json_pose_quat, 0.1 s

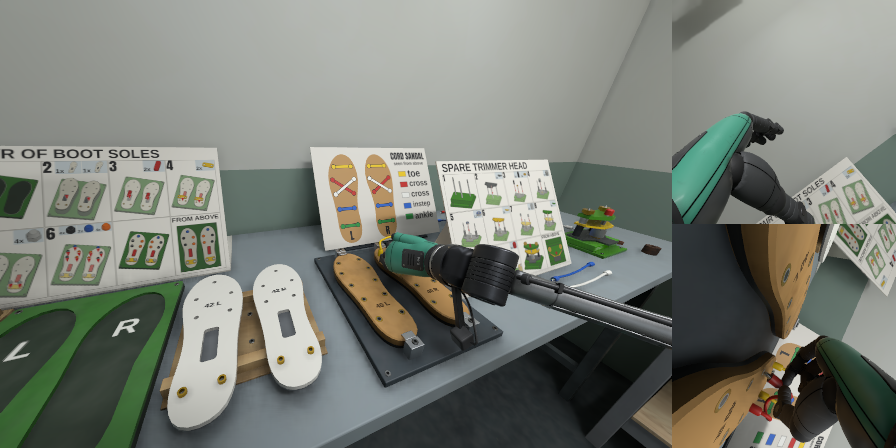R 648 -233 61, 84 -40 -38, 40 91 -9, 0, tips 17 41 106, 19 56 108, 7 45 63, -10 43 56, -22 41 51. L 474 236 453, 76 1 -66, -66 0 -76, 96, tips 15 12 123, 21 -106 124, 4 -106 125, -13 -107 122, -28 -104 102. Base. Head -8 6. Camera 237 -13 326, 91 -14 -40, -13 -99 4
{"right": {"position": [0.648, -0.233, 0.061], "rotation": [0.538, 0.145, 0.817, -0.149], "gripper": 0.000, "thumb": [0.017, 0.041, 0.106], "index": [0.019, 0.056, 0.108], "middle": [0.007, 0.045, 0.063], "ring": [-0.010, 0.043, 0.056], "little": [-0.022, 0.041, 0.051]}, "left": {"position": [0.474, 0.236, 0.453], "rotation": [0.295, -0.646, 0.641, -0.292], "gripper": 0.096, "thumb": [0.015, 0.012, 0.123], "index": [0.021, -0.106, 0.124], "middle": [0.004, -0.106, 0.125], "ring": [-0.013, -0.107, 0.122], "little": [-0.028, -0.104, 0.102]}, "base": [0.000, 0.000, 0.000], "head": [-0.141, 0.098]}

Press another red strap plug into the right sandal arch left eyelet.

{"right": {"position": [0.646, -0.234, 0.057], "rotation": [0.537, 0.146, 0.818, -0.148], "thumb": [0.019, 0.049, 0.101], "index": [0.020, 0.047, 0.103], "middle": [0.007, 0.044, 0.063], "little": [-0.021, 0.041, 0.051]}, "left": {"position": [0.474, 0.236, 0.454], "rotation": [0.294, -0.645, 0.641, -0.293]}, "head": [-0.140, 0.099]}
